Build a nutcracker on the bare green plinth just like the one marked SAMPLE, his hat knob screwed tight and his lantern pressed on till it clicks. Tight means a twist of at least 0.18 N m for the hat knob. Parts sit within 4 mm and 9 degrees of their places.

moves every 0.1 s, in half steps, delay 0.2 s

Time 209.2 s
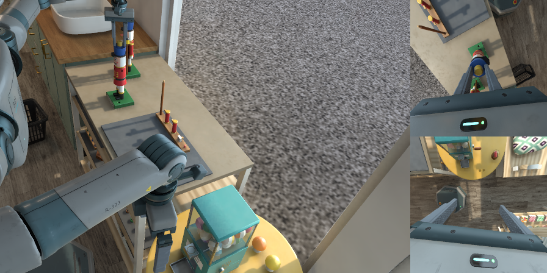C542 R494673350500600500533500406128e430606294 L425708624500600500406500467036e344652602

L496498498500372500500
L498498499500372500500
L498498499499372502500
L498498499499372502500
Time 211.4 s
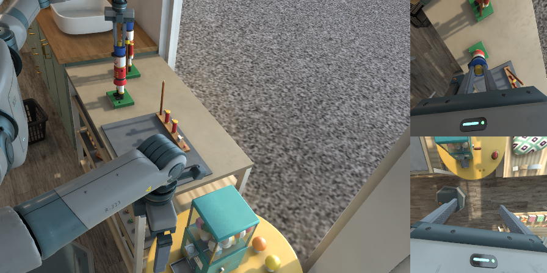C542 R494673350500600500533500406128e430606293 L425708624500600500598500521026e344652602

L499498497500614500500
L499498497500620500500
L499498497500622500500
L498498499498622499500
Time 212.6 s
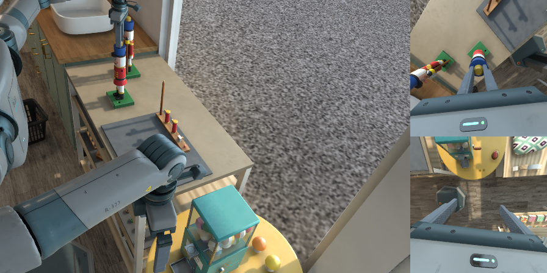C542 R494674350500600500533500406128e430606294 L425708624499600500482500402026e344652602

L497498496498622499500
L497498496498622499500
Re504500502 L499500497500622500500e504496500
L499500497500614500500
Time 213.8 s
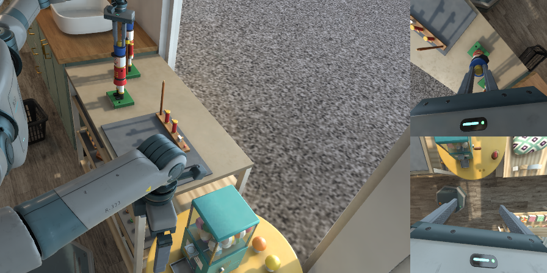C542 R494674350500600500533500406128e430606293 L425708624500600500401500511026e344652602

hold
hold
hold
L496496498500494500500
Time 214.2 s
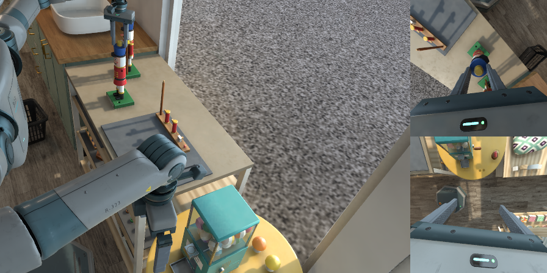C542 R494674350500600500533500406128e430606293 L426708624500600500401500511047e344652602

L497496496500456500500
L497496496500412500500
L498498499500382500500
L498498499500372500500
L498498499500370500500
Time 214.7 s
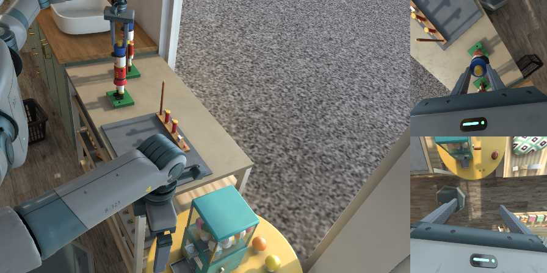C542 R494673350500600500533500406128e430606293 L425708624500600500401500487047e344652602

Re504500502 L498496499500378500500e504494500
L499488497500416500500
L502476496500458500500
L515468483499482497500
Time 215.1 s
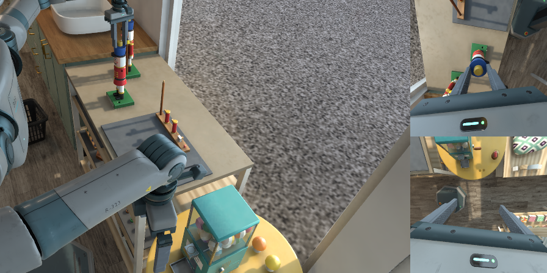C542 R494673350500600500533500406128e430606293 L425708624500600500440500420047e344652602

L534470468498486495500
L555494449496480491500
L570522436496476487500
L581540427495472484500
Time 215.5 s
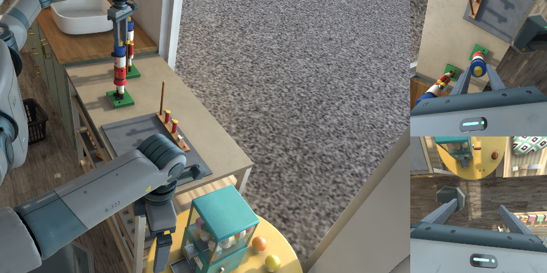C542 R494673350500600500533500406128e430606293 L428703622501600499459500409047e346651603

L587542420495472484500
L589534415496472485500
L588526410497474487500e555508501
L588516405497478487500e564502498
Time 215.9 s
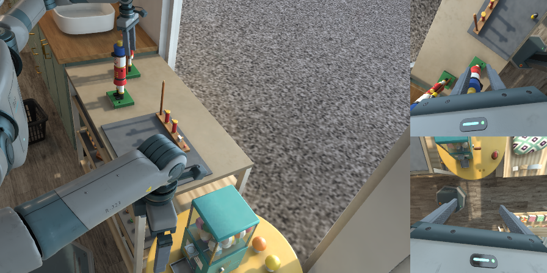C542 R494674350500600500533500406128e430606293 L443709610510599497475500403047e352653603

L587506402497480487500
L585500402499482488500
L584498403498484490500
L584498403498484490500
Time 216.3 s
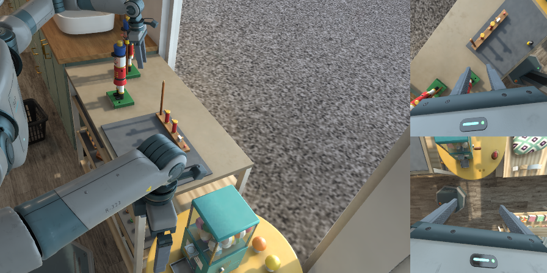C542 R494673350500600500533500406128e430606293 L459713593518598498490500401047e362654602

L584500403498484490497e589500482
L583508405499482488500
L584518408502480487500
L580538415502476487500
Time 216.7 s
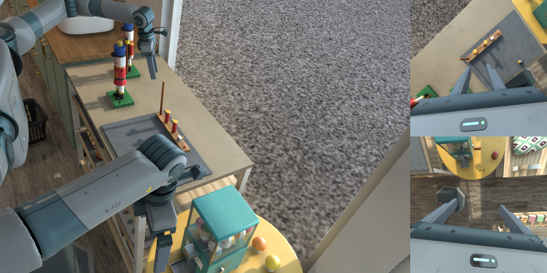C542 R494674350500600500533500406128e430606293 L473713578523597500499500400047e378655600

L579556423501476485500
L570576436501474485500
L563592451504474484500
L550604467504474484500e555558467
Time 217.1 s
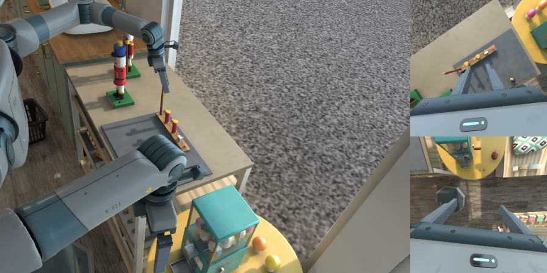C542 R494674350500600500533500406128e430606293 L490719560530595505515500401044e394658595

L542612478504474484500e542562470
L532618489504474487500
L530620495504474487500
L529622496506476487500
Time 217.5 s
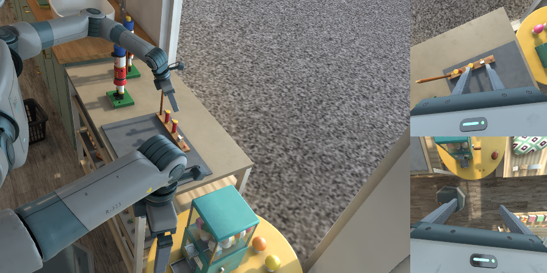C542 R494674350500600500533500406128e430606293 L501737552537592512531500405044e404668589

L528620498507476486500
L521610499505480489500e524570461
L512594499504486491500e517558466
L505568503e509538478
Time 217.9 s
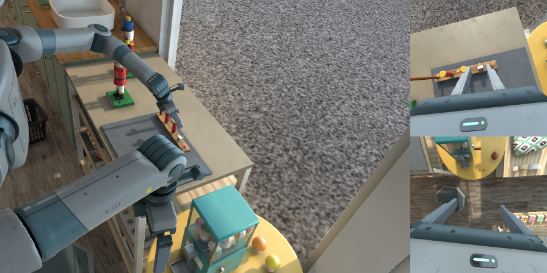C542 R494674350500600500533500406128e430606293 L507759551541589521546500411044e410682582

L498544504
L496522503
L496508503
hold
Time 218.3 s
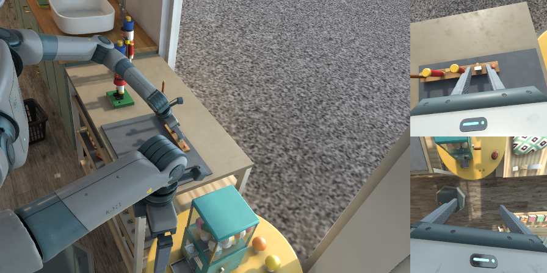C542 R494674350500600500533500406128e430606293 L510773550543587526551500414044e412690578

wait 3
L496498503
L497498505
hold
hold
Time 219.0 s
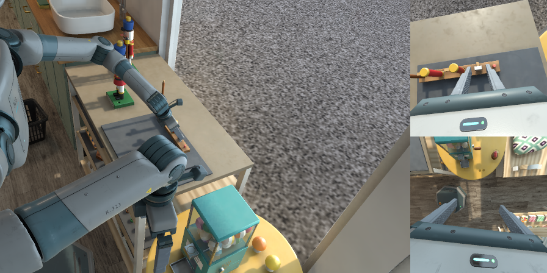C542 R494674350500600500533500406128e430606293 L509775551543587526551500414044e412691578

L497498501
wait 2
L497504501
L497512501
L497524501
L497532501
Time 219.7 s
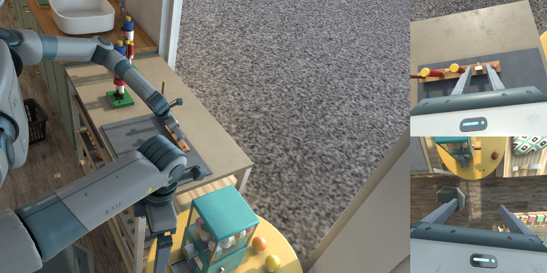C542 R494674350500600500533500406128e430606293 L509775551543587526551500414044e412691578

L496530503
L497522501
L497512501
hold
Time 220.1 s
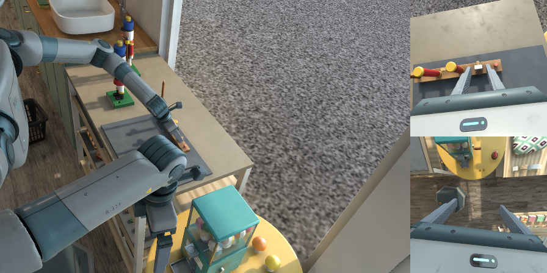C542 R494674350500600500533500406128e430606293 L509780551543587526551500414044e412694576

hold
L497498501500500500460
L497498501500500500460
L497498501500500500460
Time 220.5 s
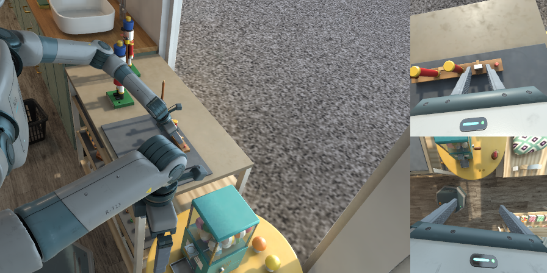C542 R494674350500600500533500406128e430606293 L509782551543587526551500414044e412695576

L497498501500500500490
L497498501500500500490
L497498501500500500490
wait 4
L497492501
L497484501
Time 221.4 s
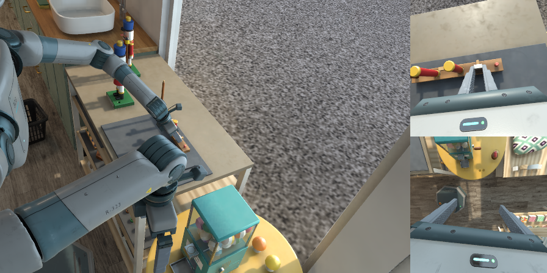C542 R494674350500600500533500406128e430606293 L509782551543587526551501414023e412695576

L497474501
L497470501
L497468501
L494466504e500480509
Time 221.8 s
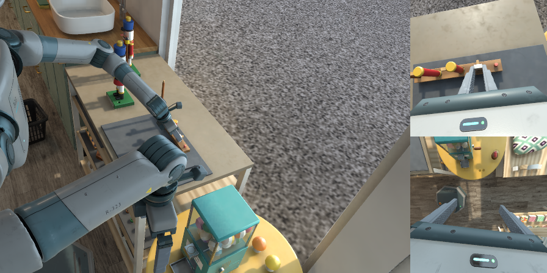C542 R494674350500600500533500406128e430606293 L509779551543587526551500414023e412694576

L477460506e488474521
L454456511e471472532
L425458516e446474545
L403460523e428476551
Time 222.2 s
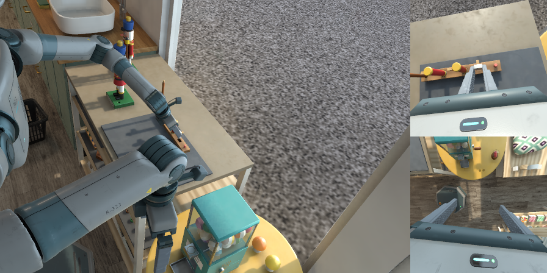C542 R494674350500600500533500406128e430606293 L507773552543587526551500414023e411691579

L389464530e412474555
L384466536e403472555
L386468546e398468552
L388470554e394464548
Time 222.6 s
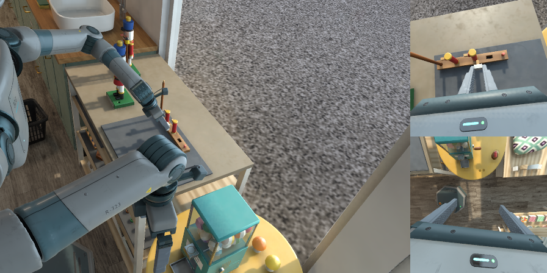C542 R494674350500600500533500406128e430606293 L493766555543586526551500414023e398686588

L393472563e389460543
L395476571e383458538
L400478575500502500500e379456531
L401478578
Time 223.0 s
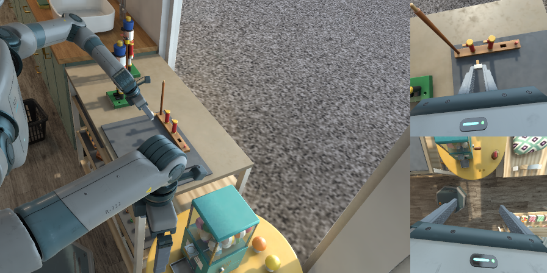C542 R494674350500600500533500406128e430606293 L470760566543586526551500414023e379679597

L401476578
L403476579
L403476579
L403476579
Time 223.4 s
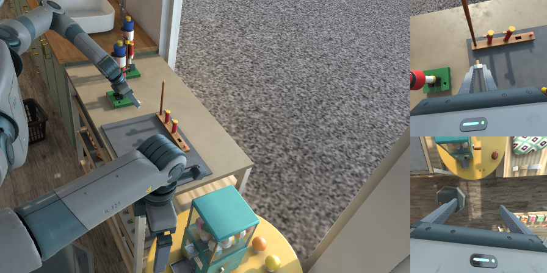C542 R494674350500600500533500406128e430606293 L452756580543586526550500414023e356671601

L401472578
L402468576
L402464572
L403460570
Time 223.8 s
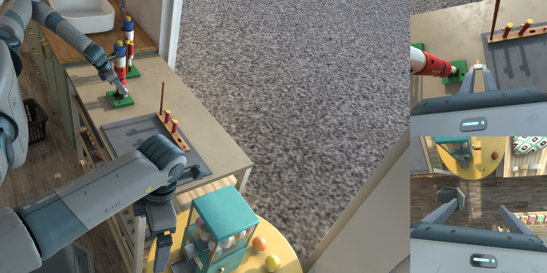C542 R494674350500600500533500406128e430606293 L435752594543586526550500414023e333662601

L406458567
L413458562
L429462556e429468467
L453468550
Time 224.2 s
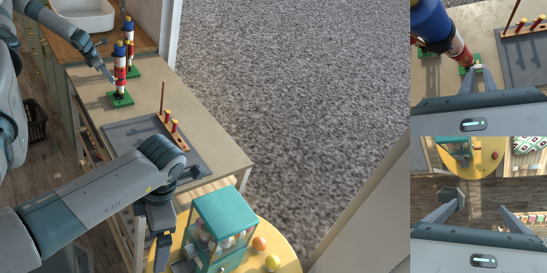C542 R494673350500600500533500406128e430606294 L417745607543586525550500414023e313651595

L481478538
L504490524
L509496513
hold
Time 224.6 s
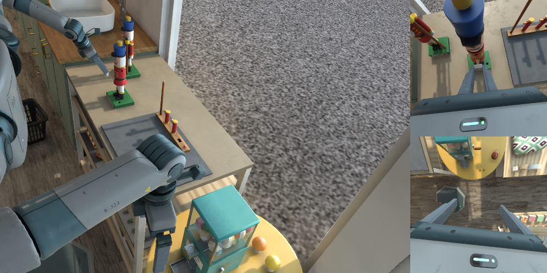C542 R494673350500600500533500406128e430606294 L410740615543586525550500414023e304647590

L500498500
L496498498500502500500
hold
L498498499
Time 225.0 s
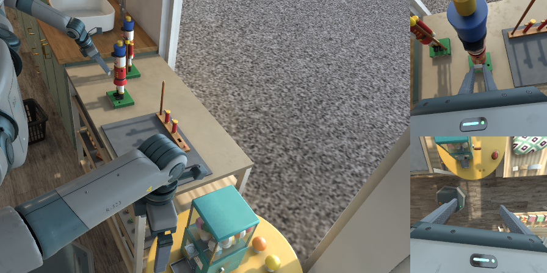C542 R494674350500600500533500406128e430606294 L411740617543587525550500414023e305647591

hold
hold
hold
L499498497
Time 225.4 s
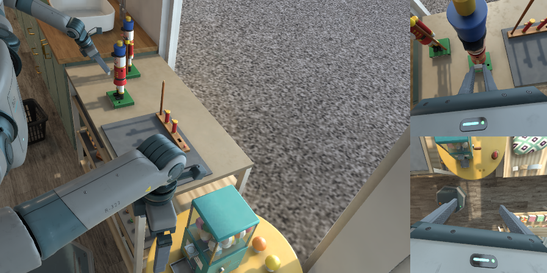C542 R494674350500600500533500406128e430606294 L411740617543587525550500413023e305647591

hold
hold
L499498497
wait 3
L498498499500498500500
L503498499501496498500
L506498501499494497500
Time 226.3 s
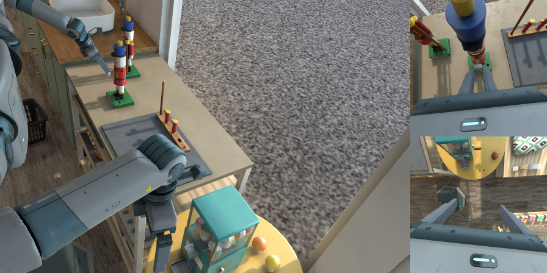C542 R494674350500600500533500406128e430606294 L411740616543587525550500413023e305647591

L510498503
L511498505
L510498507
L510498507
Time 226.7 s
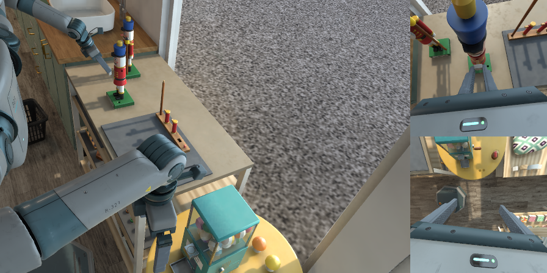C542 R494673350500600500533500406128e430606294 L413740617543586526552499415023e306648591

L508498506
L511498505
L512500508
L513500509
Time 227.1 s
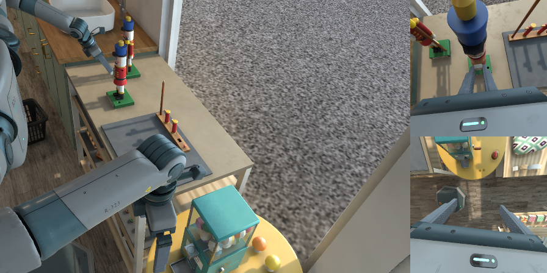C542 R494673350500600500533500406128e430606294 L415740618543586526552499415023e307648592

L498500499
L496502498
hold
L498500499
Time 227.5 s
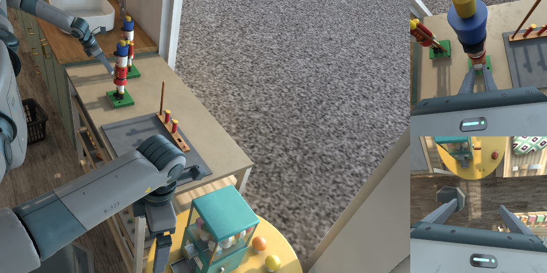C542 R494674350500600500533500406128e431606294 L415739618543586526552499415023e308649593

hold
hold
L498498499
L504498502
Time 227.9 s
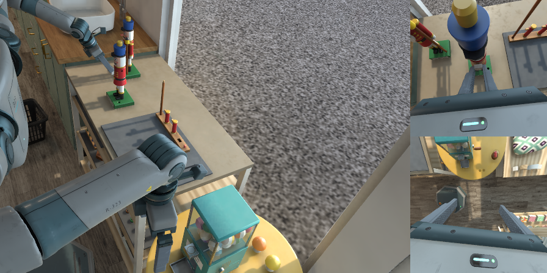C542 R494673350500600500533500406128e430606294 L415740618543586526552499415023e308648592

L507498504
L507498504
hold
hold
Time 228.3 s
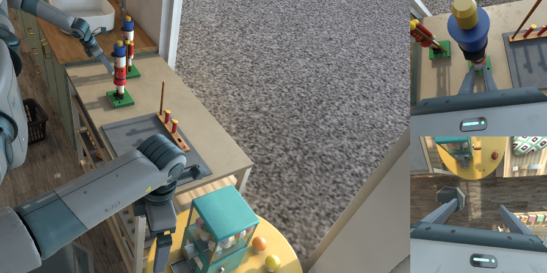C542 R494674350500600500533500406128e430606294 L416740619543586526552499415023e309649593

hold
L497498496
L497498496500500500521
hold
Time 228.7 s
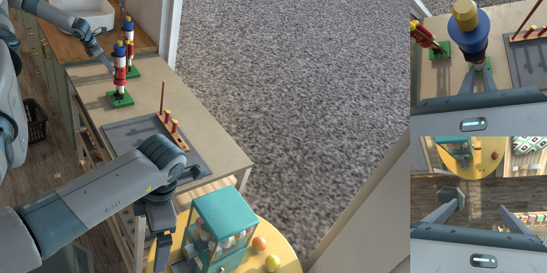C542 R494673350500600500533500406128e430606294 L416740619543586526552499415023e309649593

L498498499
hold
L498498499
L496492496
L491482491
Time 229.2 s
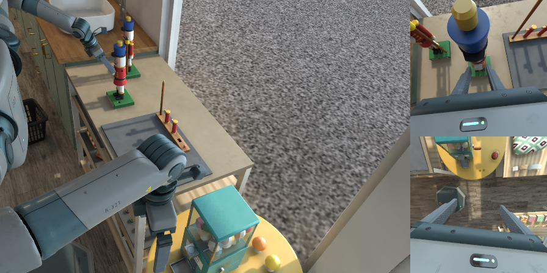C542 R494674350500600500533500406128e430606294 L416740619543586526552499415044e309649593

L494468477499500502500
L502460456497500505500
L526472435496500509500
L548492421493500510497
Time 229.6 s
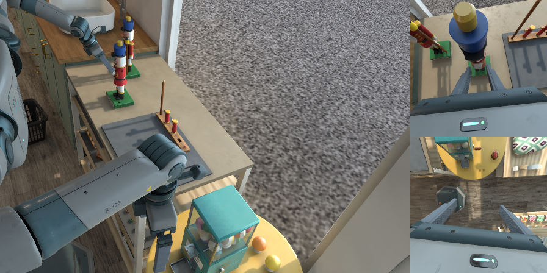C542 R494673350500600500533500406128e430606294 L415737617543587526552499415044e308648592

L570512414492500512497
L580520410491500513500
L585526410493502514500
L587528411493502514500
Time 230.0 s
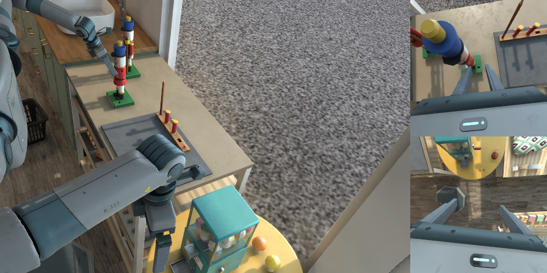C542 R494673350500600500533500406128e430606294 L421734606539589523552499415041e316651596

L588534417493500514500
L590538422492500512496e642552511
L592542427493500510500e642544502
L593546430493500510500
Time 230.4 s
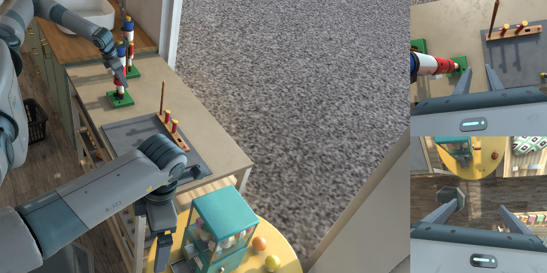C542 R494674350500600500533500406128e430606294 L439740589529594518552500415041e339662602

L595546431495500511500
L594548433495500511497
L594546433495500511500
L596544434493500510500
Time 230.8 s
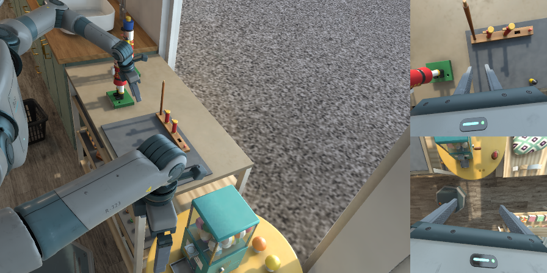C542 R494674350500600500533500406128e430606293 L454748578524596514552500415037e365670601

L597542435493500510500
L599540435493500510500
L599538435495502511500e623528436
L600536438495502511500e622522429
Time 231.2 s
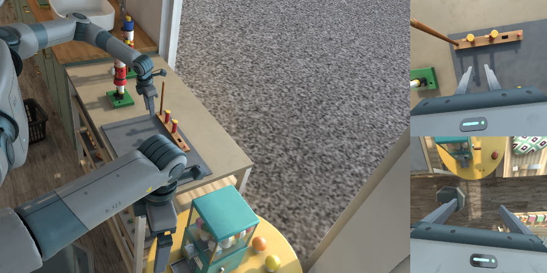C542 R494674350500600500533500406128e430606293 L475758564515598509552500415034e388678594

L602532439496500509500
L604530440494500508500
L603528442494500508500
L598528446494500508500
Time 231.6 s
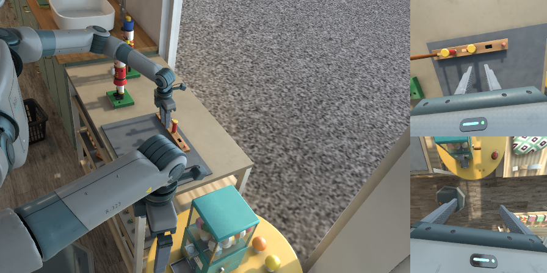C542 R494674350500600500533500406128e430606293 L494765553508600505552500414034e411683582

L583534454495500506500
L564542465497500505500
L539544479
L518536491500500500500
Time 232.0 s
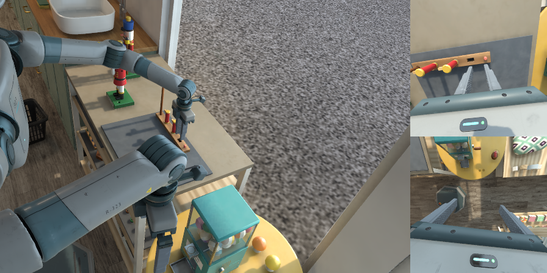C542 R494674350500600500533500406128e430606293 L510770544502600501552500414034e430687564

L504522502
hold
hold
hold
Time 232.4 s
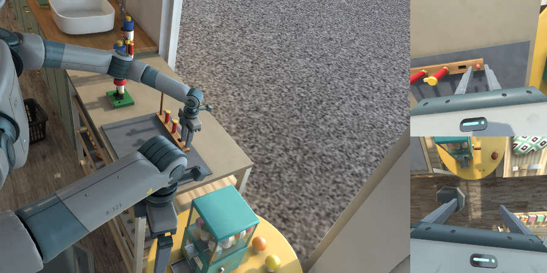C542 R494674350500600500533500406128e430606293 L517778540499600500552500415034e436690555

hold
hold
hold
L495498502
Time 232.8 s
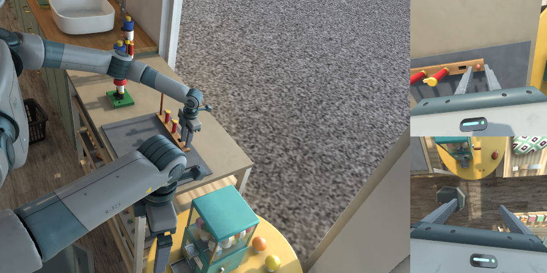C542 R494674350500600500533500406128e430606293 L517778540500600500552500414034e436690555

hold
hold
hold
L499508502
